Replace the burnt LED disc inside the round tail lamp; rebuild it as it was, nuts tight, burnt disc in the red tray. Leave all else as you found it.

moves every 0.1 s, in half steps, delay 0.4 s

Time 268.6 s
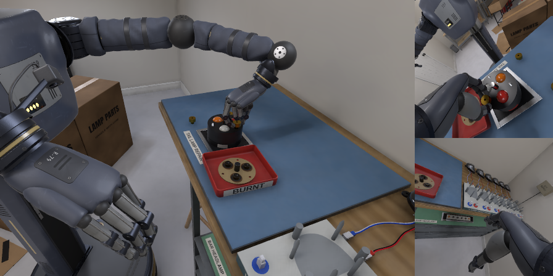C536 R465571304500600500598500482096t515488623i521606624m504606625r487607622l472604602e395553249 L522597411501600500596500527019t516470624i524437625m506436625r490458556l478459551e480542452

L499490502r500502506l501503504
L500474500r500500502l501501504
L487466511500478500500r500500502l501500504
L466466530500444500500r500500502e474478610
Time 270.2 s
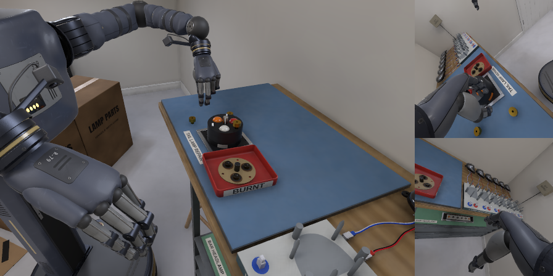C536 R465571304500600500598500482096t515488623i521606624m504606625r487607622l472604602e395553249 L493592438501600501466499594030t515475624i524431625m506431625r490460566l478461559e434540514

L498524504
L499510502
hold
L500500500
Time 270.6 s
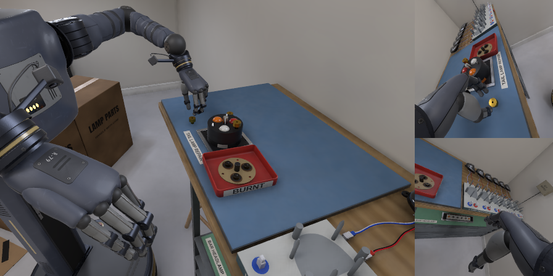C536 R465571304500600500598500482096t515488623i521606624m504606625r487607622l472604602e395553249 L486605443500600500433500574030t515475624i524431625m506431625r490460566l478461559e418546520

hold
hold
hold
hold
L501500498
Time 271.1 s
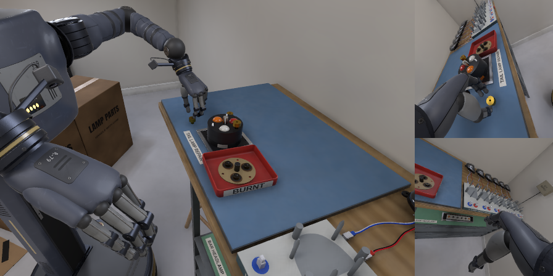C536 R465571304500600500598500482096t515488623i521606624m504606625r487607622l472604602e395553249 L486607443500600501433499574030t515475624i524431625m506431625r490460566l478461559e418546520

hold
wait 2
L496512498
L496524498
L499526497
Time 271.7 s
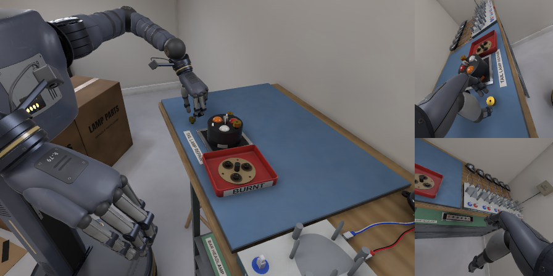C536 R465571304500600500598500482096t515488623i521606624m504606625r487607622l472604602e395553249 L486608443500600501433499574030t515475624i524431625m506431625r490460566l478461559e419546520

L500522500
L500516500
L500508500
hold
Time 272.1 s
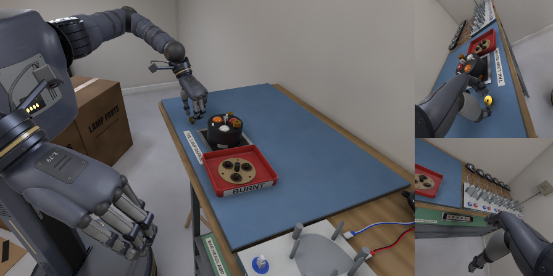C536 R465571304500600500598500482096t515488623i521606624m504606625r487607622l472604602e395553249 L486611443500600501433499574030t515475624i524431625m506431625r490460566l478461559e419546520

hold
hold
L500502500t500495500i500504500m500505500
L498502499498498499500
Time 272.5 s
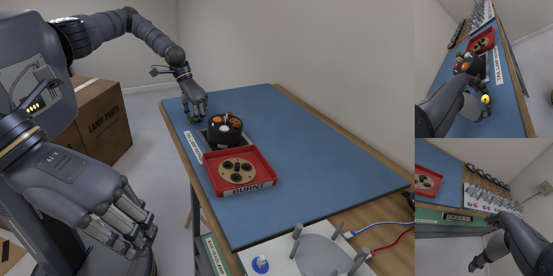C536 R465571304500600500598500482096t515488623i521606624m504606625r487607622l472604602e395553249 L486614443500600501433499574030t515475624i524431625m506431625r490460566l478461559e420546520

Li500504500m500505500
Lt500496500i500504500m500505500
Lt500496500i500504500m500505500
Lt500501500i500502500m500501500
Lt500494498i499502499m500502498
Lt501487496i499504498m500505497r500500497l501500498
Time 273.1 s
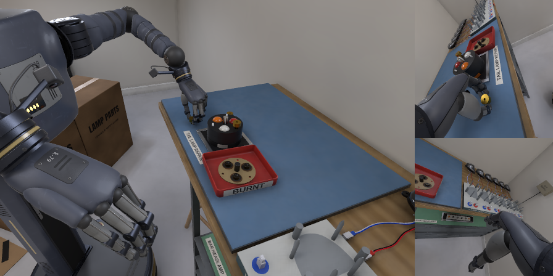C536 R465571304500600500598500482096t515488623i521606624m504606625r487607622l472604602e395553249 L485614443500600500432500573021t515471624i524435625m506436625r490460566l478461559e420546520

L500498500500498500500t502482494i498507498m500507497
L500492500r500500497l501499497
L500480500t501485495i499508498m499508497r500500497
L502450496500496500500t501486496l501500498
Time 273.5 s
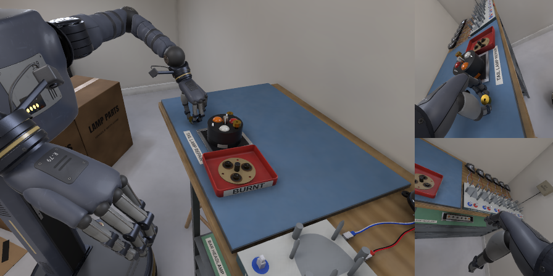C536 R465571304500600500598500482096t515488623i521606624m504606625r487607622l472604602e395553249 L485614443500600500432500573018t515470624i524437625m506438625r490460566l478461559e420546520

L504424493502486501500r500500497l500500498
L510416485502462501500
L514422473502438501500r500499497l500500498
L519438467500424500500
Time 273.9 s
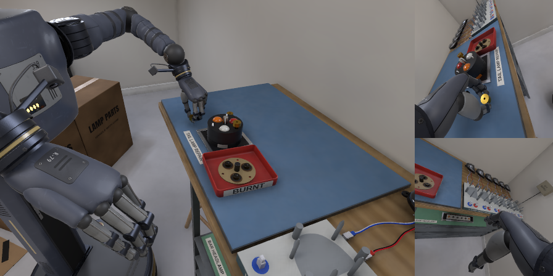C536 R465571304500600500598500482096t515488623i521606624m504606625r487607622l472604602e395553249 L485611442500600500431500573016t515468624i524436625m506438625r490460561l479460556e419546520

L522458466500418500500r500499498l500499498e588464465
L523472465500414500500e609456446
L524482463500406500500
L525492457500400500500r500499499l500499499
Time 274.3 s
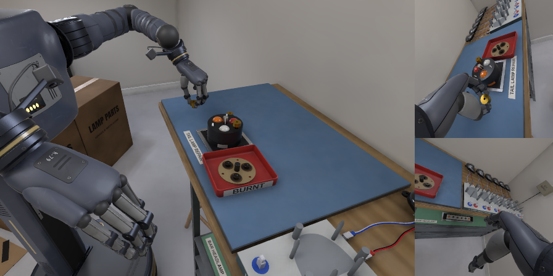C536 R465571304500600500598500482096t515488623i521606624m504606625r487607622l472604602e395553249 L488594439500600501411499546016t515468624i524437625m505438625r490460558l479460553e422544519

L526496455500394500500
L527500453501392503500e610454368
L527504453501392503500r500498499e583428358
L526502455502390501500e557414356
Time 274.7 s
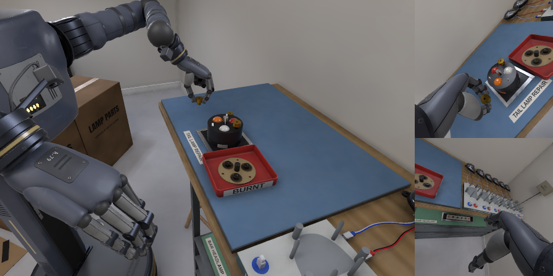C536 R465571304500600500598500482096t515488623i521606624m504606625r487607622l472604602e395553249 L493588431500600500402500482016t515468624i524437625m505438625r490459557l478459552e444536508

L524500458502394501500e533416364
L523502460500402500500e519436377
L517510473500430500500e514476422
L509518487500464500500
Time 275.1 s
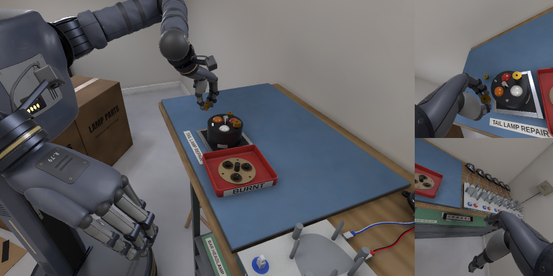C536 R465571304500600500598500482096t515488623i521606624m504606625r487607622l472604602e395554249 L499588421499600500444499417016t515468624i524437625m505438625r490457556l478458551e467526481

L504516497500486500500
L500510500498494499500
hold
hold
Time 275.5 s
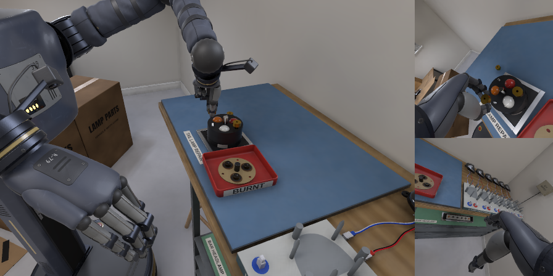C536 R465571304500600500598500482096t515488623i521606624m504606625r487607622l472604602e395553249 L503590414500600500502500400016t515468624i524437625m505438625r490457556l478458551e472513456

hold
hold
L499504502
L499510502
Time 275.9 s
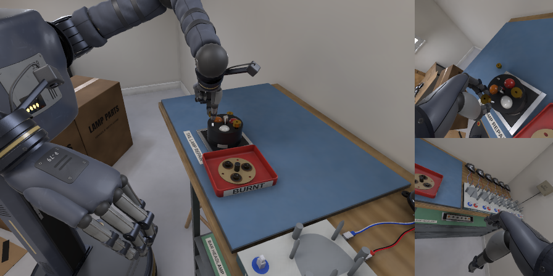C536 R465571304500600500598500482096t515488623i521606624m504606625r487607622l472604602e395553249 L503592414500600500506500400016t515468624i524437625m505438625r490457556l478458551e474515455

L500514500t500486495i498508497m501507497
L500514500
L500512500
L499508502
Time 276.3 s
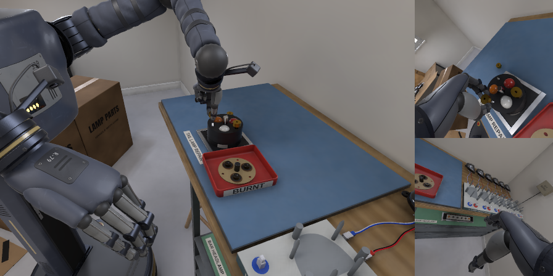C536 R465571304500600500598500482096t515488623i521606624m504606625r487607622l472604602e395553249 L503592414500600499506499400016t515468624i524437625m505438625r490457556l478458551e474515455

L500506500
L500504500
hold
hold
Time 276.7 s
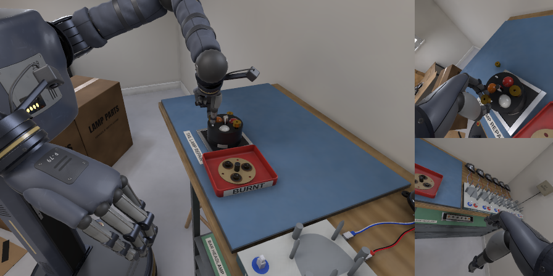C536 R465571304500600500598500482096t515488623i521606624m504606625r487607622l472604602e395553249 L503595414500600499506499400016t514469624i524437625m507438625r490457556l478458551e474517455

L500502500
L500506500
hold
L500502500
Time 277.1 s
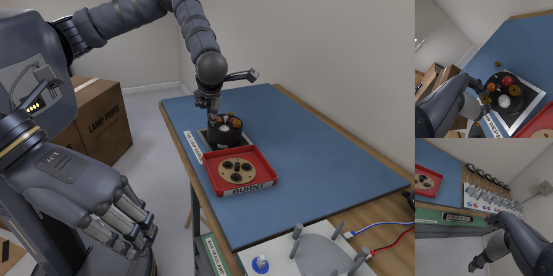C536 R465571304500600500598500482096t515488623i521606624m504606625r487607622l472604602e395553249 L503596414500600499506499400016t514469624i524437625m507438625r490457556l478458551e475517455

L498500499500508500500
L498500499500518500500
L498500499500534500500
L497498501500552500500
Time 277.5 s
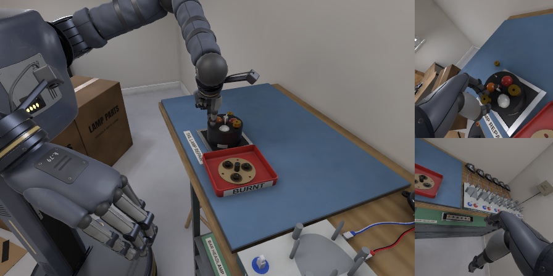C536 R465571304500600500598500482096t515488623i521606624m504606625r487607622l472604602e395553249 L503597414500600500506500400016t514469624i524437625m507438625r490457556l478458551e475518454

L499498502500574500500e484480530
L500500500500592500500
L500498500500602500500e473482560
L499500502500604500500
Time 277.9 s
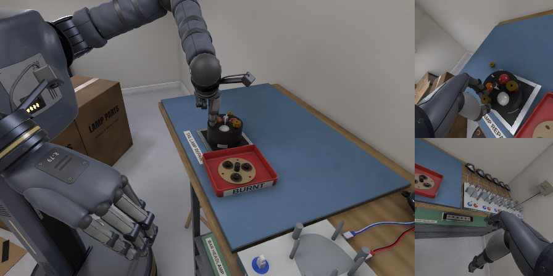C536 R465571304500600500598500482096t515488623i521606624m504606625r487607622l472604602e395553249 L503597414500600500487500401016t515469624i524437625m507438625r490457556l478458551e474517456

L499500502498604499500e466520595
L498498499498602499500e461538606
L498498499500602500500e453550607
L499498502500602500500t502485496
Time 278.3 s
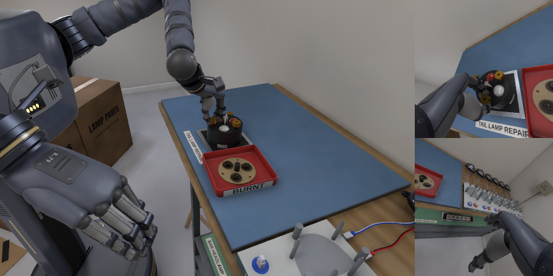C536 R465571304500600500598500482096t515488623i521606624m504606625r487607622l472604602e395554249 L503597414500600500427500432016t515469624i524437625m507438625r490457556l478458551e470514465

L499500502500598500500
L500498500498592499500e453514556
L500500500499584502500
L500500500499572502500
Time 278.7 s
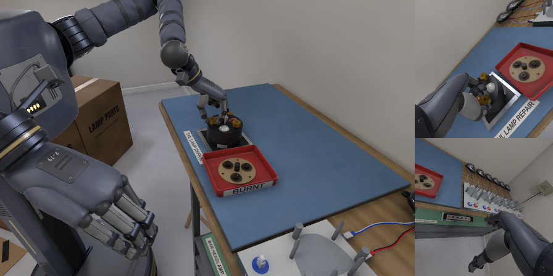C536 R465571304500600500598500482096t515488623i521606624m504606625r487607622l472604602e395554249 L503597414500600500400500501016t515469624i524437625m507438625r490457556l478458551e462520486

L500498500498566499500
L500498500498566499500e494528515
L500498500498566499500e502550513
L500498500501566498500e511562506
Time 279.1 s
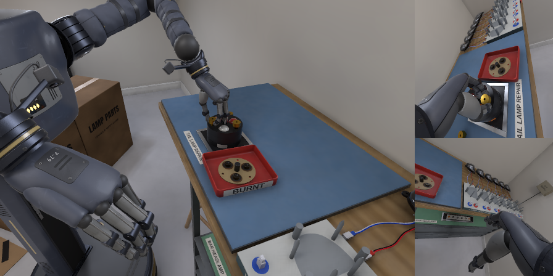C536 R465571304500600500598500482096t515488623i521606624m504606625r487607622l472604602e395554249 L503597414499600501421499562016t516469624i524437625m507438625r490457556l478458551e453524498

L500498500501574498500t500485495e523568491
L500498500500586500500e532558478
L500498500500596500500
L500498500500602500500
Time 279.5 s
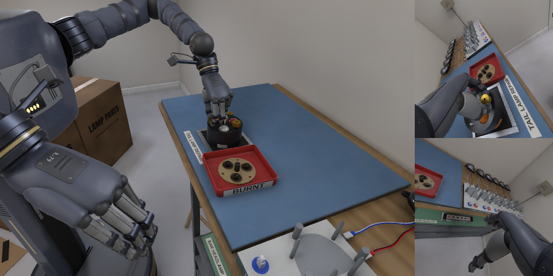C536 R465571304500600500598500482096t515488623i521606624m504606625r487607622l472604602e395554249 L503597414500600500459500591016t516469624i524437625m507438625r490457556l478458551e452530501

L500498500498604499500
L498498499498604499500e555506425
L498500499501604498500
L500500500501604498500e550488413
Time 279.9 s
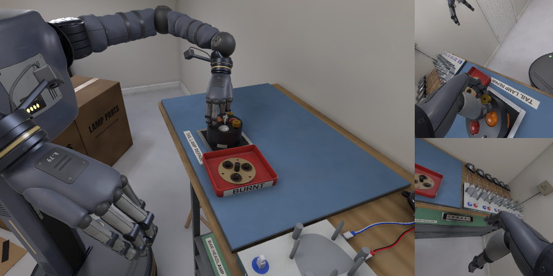C536 R465571304500600500598500482096t515488623i521606624m504606625r487607622l472604602e395554249 L503597414500600501522499598016t516469624i524437625m507438625r490457556l478458551e458542497

L500498500501604498500t499485496i499508498m499507498
L500498500501604498500e534488421
L500500500503596499500e524478432
L500500500503576499500e512458450
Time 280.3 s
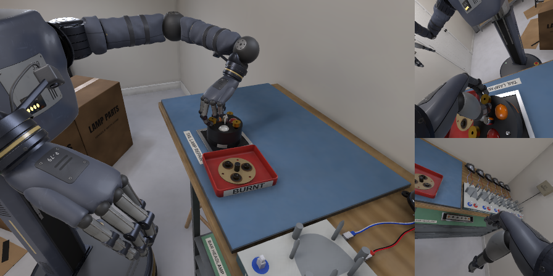C536 R465571304500600500598500482096t515488623i521606624m504606625r487607622l472604602e395553249 L503597414500600499584500555016t516469624i524437625m507438625r490457556l478458551e470544481

L499500502503552499500e506460467
L499500502500526500500
L499500502500508500500
hold
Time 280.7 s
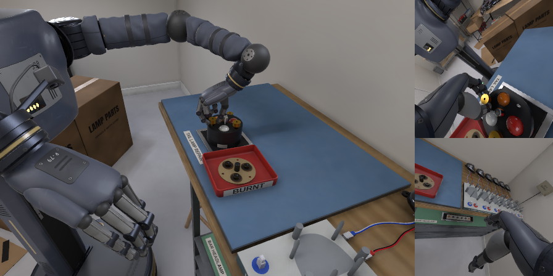C536 R465571304500600500598500482096t515488623i521606624m504606625r487607622l472604602e395553249 L503597414500600499599500486016t516468624i524437625m506438625r490457556l478458551e476541465

hold
hold
hold
hold
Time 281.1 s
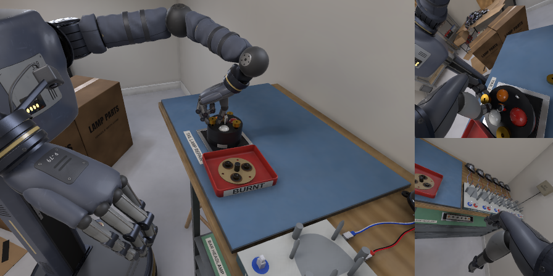C536 R465571304500600500598500482096t515488623i521606624m504606625r487607622l472604602e395553249 L503597414500600499595500469016t515469624i524437625m506438625r490457556l478458551e477536461

hold
Lt499491497i499504499m500504498
L499500502500496500500t500498500i500501500m500501500
L499500502500482500500t500501500i500499500m500499500
L499500502500464500500t500502500i500497500m500497500
L501502503500434500500t500503500i500496500m500496500e488500536
L501500503500408500500t501503500i500496500m500496500
L499498502500394500500i500499500
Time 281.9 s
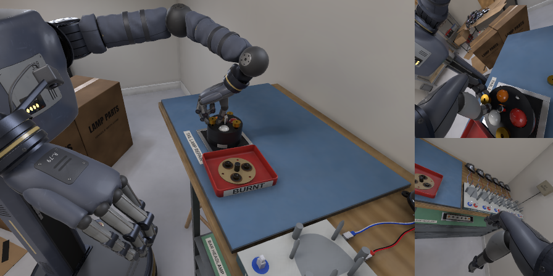C536 R465571304500600500598500482096t515488623i521606624m504606625r487607622l472604602e395553249 L503597414500600500596500472018t515470625i524437625m506438626r490457556l478458551e477536461

L499498502500390500500m500498500r500502504l501502502e464502583
L499498502498390499500l500501503
L498498499498390499500m501499500r500502507l501502506e446490587
L498498499498392499500i500499500r500501504l500500504
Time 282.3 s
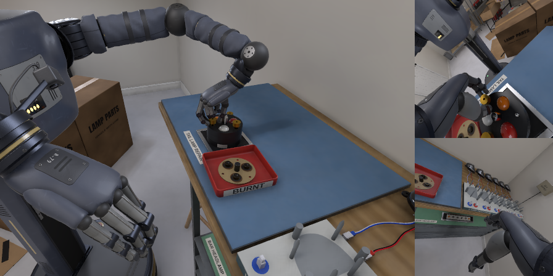C536 R465571304500600500598500482096t515488623i521606624m504606625r487607622l472604602e395554249 L503597414500600501597500526026t515473625i524432625m506433626r490457556l478458551e475537469

L500498500498394499500r500500504l500500502
L498498499498402499500r500500502l500500502e445478557
L498498499498412499500r500500502
L498500499500422500500r500500502e469458520
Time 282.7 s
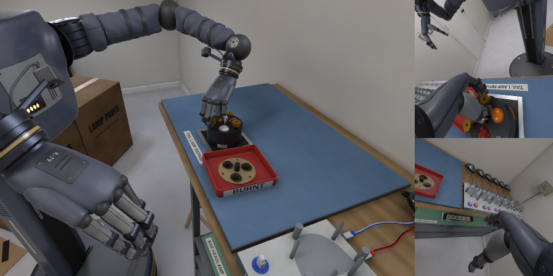C536 R465571304500600500598500482096t515488623i521606624m504606625r487607622l472604602e395554249 L503597414500600501548499588027t515474625i524433625m506432626r490459562l478460556e466536487

L498500499500430500500l501500501
L498498499500434500500r500501501
L498500499499436502500e489478503
L498500499500436500500l500501501e498506504
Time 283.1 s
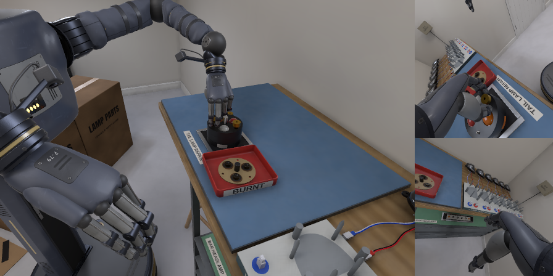C536 R465571304500600500598500482096t515488623i521606624m504606625r487607622l472604602e395554249 L503597415500600501480500598027t515474625i524432625m507432626r490459565l478460558e455532499

L500500500500434500500e505528503
L502498501500432500500e514540498
L503500499500422500500e528532481
L503500499500406500500
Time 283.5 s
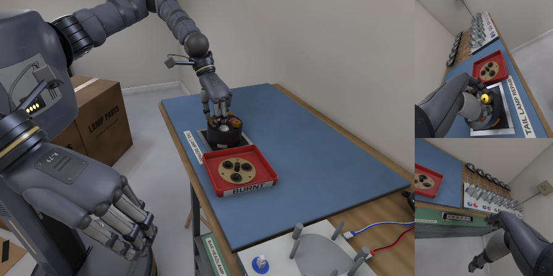C536 R465571304500600500598500482096t515488623i521606624m504606625r487607622l472604602e395553249 L503597414499600500437499577027t515474625i524432625m507432626r490460566l479460559e451525500

L501500498500396500500
L502498496501392498500
L502502501502390501500m499500500e564484407
L503504504501390503500e556480401
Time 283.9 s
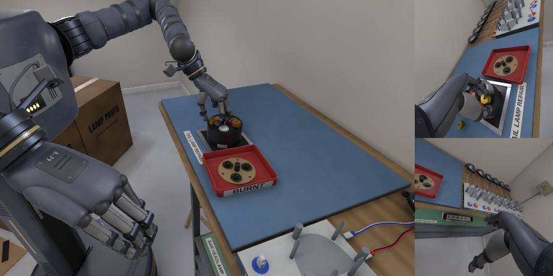C536 R465571304500600500598500482096t515488623i521606624m504606625r487607622l472604602e395553249 L503597414499600500406499533027t515474625i524432625m507432626r490460566l479461560e454531499

L501504503501390503500m499499500
L500502500502390501500e537482407
L499500497502390501500e524454406
L500496500502390501500e514454417
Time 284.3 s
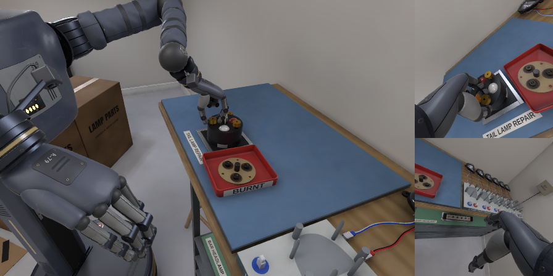C536 R465571304500600500598500482096t515488623i521606624m504606625r487607622l472604602e395554249 L503597414500600499410500456027t515474625i524432625m506432625r490460566l479461560e466529483

L500498500501402503500m501500500e509476439
L500500500499422502500e504482457
L502500501500450500500e500482470
hold
